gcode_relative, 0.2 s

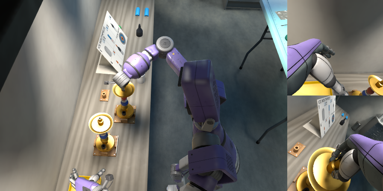R 444 -348 304, 0 -1 -100, -3 -100 1, 18, tips 6 29 123, 25 59 124, 5 64 125, -10 41 57. L 518 230 473, 7 -76 -64, -100 -9 0, 96, tips 15 12 123, 21 -106 124, 4 -106 125, -13 -107 122. Base. Camera 293 601 1522, 2 -59 -81, -100 -5 2

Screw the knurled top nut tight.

T1 G91 G1 X-0.7 Y-0.1 Z-0.1 A0.0 B-0.2 C-13.1 S3.0
T1 M100 (thumb) 1.0 0.2 -0.3
